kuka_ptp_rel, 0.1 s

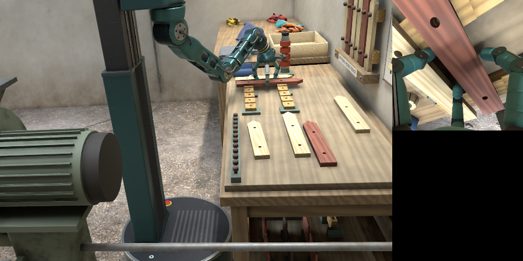R joints -51 43 79 -14 -85 -162, 454 424 824, 1 0 -100, -87 -50 -1, 78, tips 0 -47 153, 41 23 153, -42 24 152. Torso joints 533. Base. Camera 347 -1400 1401, -13 90 -42, 99 11 -9

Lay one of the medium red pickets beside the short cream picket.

PTP_REL {A1 0.08, A2 -0.09, A3 0.24, A4 0.05, A5 -0.12, A6 -0.10}
GRIP(83.3)
